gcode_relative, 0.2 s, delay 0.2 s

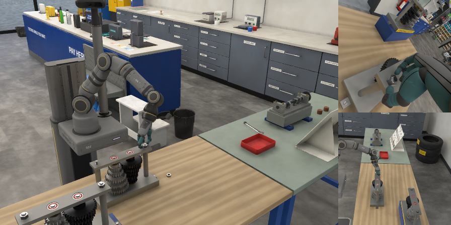R 496 95 1005, 0 0 -100, 37 -93 0, 18, tips 13 18 91, 14 61 92, 5 36 61. Base. Camera 1565 -546 1733, -74 53 -41, 59 81 0

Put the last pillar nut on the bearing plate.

G91 G1 X13.3 Y6.7 Z5.4 A0.0 B-0.1 C1.3 S18.0
